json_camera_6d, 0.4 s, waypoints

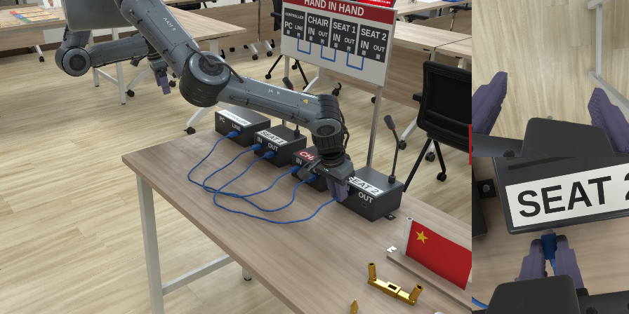R 277 99 1286, 26 75 61, 61 37 -70, 16. L -288 -280 1901, 17 84 51, 36 43 -83, 94. Camera 740, 0 -89 -46
{"right": {"position": [0.277, 0.099, 1.286], "rotation": [0.749, -0.558, 0.357, 0.608, 0.365, -0.705], "gripper": 0.016}, "left": {"position": [-0.288, -0.280, 1.901], "rotation": [0.919, -0.320, 0.229, 0.357, 0.432, -0.828], "gripper": 0.094}}

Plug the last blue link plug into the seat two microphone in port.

{"right": {"position": [0.291, 0.093, 1.294], "rotation": [0.747, -0.564, 0.352, 0.607, 0.365, -0.706], "gripper": 0.000}, "left": {"position": [-0.287, -0.281, 1.902], "rotation": [0.919, -0.322, 0.229, 0.358, 0.432, -0.828], "gripper": 0.094}}
